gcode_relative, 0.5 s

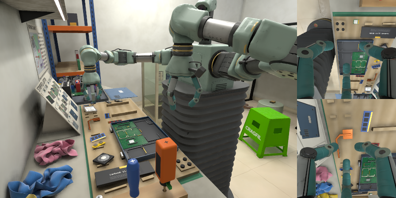R 578 -219 149, 0 0 -100, -83 56 0, 40, tips 0 -28 147, 24 14 146, -24 14 146. L 356 291 268, 0 -1 -100, 87 49 0, 60, tips 0 38 147, 33 -19 147, -33 -19 146. Base. Camera 657 737 467, -37 -87 -33, -92 40 0

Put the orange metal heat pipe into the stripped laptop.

T1 G91 G1 X0.2 Y-7.5 Z-44.5 A0.0 B0.0 C0.0 S39.9
T2 G91 G1 X-0.1 Y-0.5 Z0.1 A0.0 B0.0 C0.0 S60.3
